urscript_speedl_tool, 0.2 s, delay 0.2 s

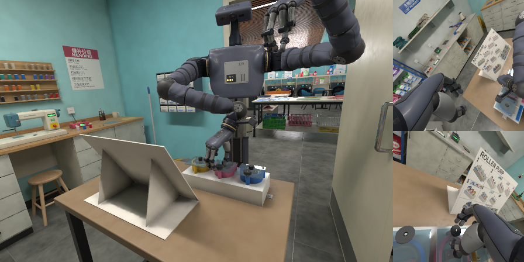R 66 301 635, -1 100 0, -89 -1 -46, 36, tips 15 21 124, 24 72 125, 6 73 125, -10 40 66, -21 39 59. L 227 -86 533, 0 100 0, 87 0 50, 25, tips 15 -27 124, 24 -67 125, 6 -66 125, -10 -40 66, -21 -39 59. Base. Camera 415, -2 25 97, 100 7 0

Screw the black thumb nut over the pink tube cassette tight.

speedl(in_tool([0.000, 0.000, 0.000, 0.00, -0.01, -1.95]), a=5) # right
rq_move(158) # right
set_thumb([0.000, 0.000, 0.000]) # right
set_index([0.000, 0.000, 0.000]) # right
set_middle([0.000, 0.000, 0.000]) # right
set_ring([0.000, 0.000, 0.000]) # right
set_little([0.000, 0.000, 0.000]) # right
speedl(in_tool([0.000, 0.000, 0.000, 0.00, 0.00, 0.00]), a=5) # left
rq_move(189) # left
set_thumb([0.000, 0.000, 0.000]) # left
set_index([0.000, 0.000, 0.000]) # left
set_middle([0.000, 0.000, 0.000]) # left
set_ring([0.000, 0.000, 0.000]) # left
set_little([0.000, 0.000, 0.000]) # left
set_base([0.000, 0.000, 0.00])
